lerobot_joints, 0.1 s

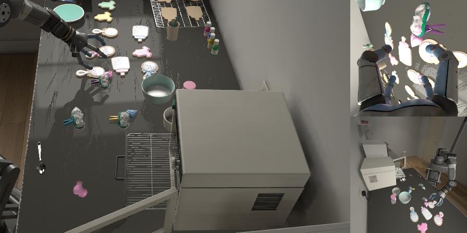R joints -11 79 55 -66 37 -29, 621 -13 82, 50 -46 -73, 11 87 -48, 92, tips 0 -52 124, 52 0 123, 0 52 123, -52 0 123. Torso joints 284. Camera -239 -932 1102, 58 36 -73, 60 -80 8
{"j1.pos": -10.8, "j2.pos": 79.0, "j3.pos": 54.8, "j4.pos": -66.0, "j5.pos": 37.0, "j6.pos": -29.1, "grip.pos": 73, "thumb_x.pos": 0.0, "thumb_y.pos": -52.5, "thumb_z.pos": 123.5, "index_x.pos": 52.5, "index_y.pos": 0.0, "index_z.pos": 123.2, "middle_x.pos": 0.0, "middle_y.pos": 52.4, "middle_z.pos": 123.2, "ring_x.pos": -52.4, "ring_y.pos": 0.0, "ring_z.pos": 123.2, "t1.pos": 284.0}

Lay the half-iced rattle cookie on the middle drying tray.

{"j1.pos": -10.8, "j2.pos": 77.0, "j3.pos": 56.6, "j4.pos": -65.9, "j5.pos": 37.1, "j6.pos": -29.3, "grip.pos": 73, "thumb_x.pos": 0.0, "thumb_y.pos": -52.7, "thumb_z.pos": 123.5, "index_x.pos": 52.7, "index_y.pos": 0.0, "index_z.pos": 123.2, "middle_x.pos": 0.0, "middle_y.pos": 52.7, "middle_z.pos": 123.2, "ring_x.pos": -52.8, "ring_y.pos": 0.0, "ring_z.pos": 123.2, "t1.pos": 256.2}
